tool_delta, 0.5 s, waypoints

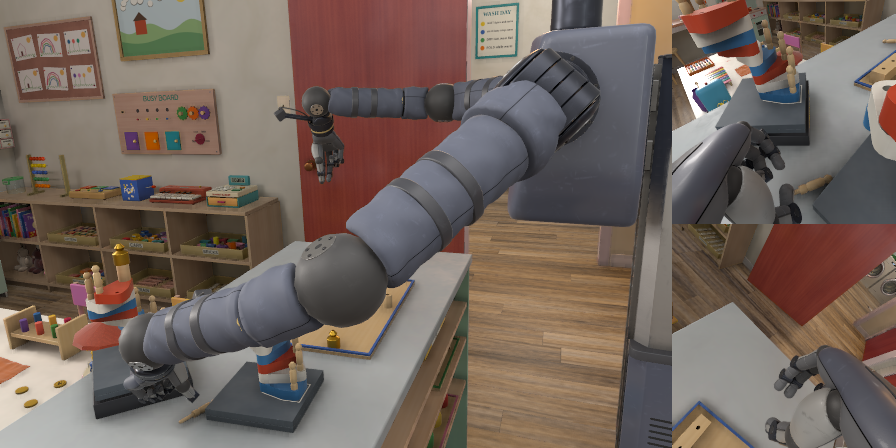R -47 257 1424, -2 100 -9, 20 10 97, 30, tips 15 25 125, 24 70 125, 6 69 125, -10 41 65, -22 39 59. L -278 489 775, 28 90 32, 75 0 -66, 8, tips 18 -30 106, 18 -64 108, 6 -44 74, -10 -40 66, -21 -39 60. Base. Camera 541, -1 26 96, 100 5 0

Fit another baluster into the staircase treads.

R500500500500500500501t500500499m500501499r500500500l501500499 L481500552500500500500i500501500m500500500r500500499l501500500 B500500500
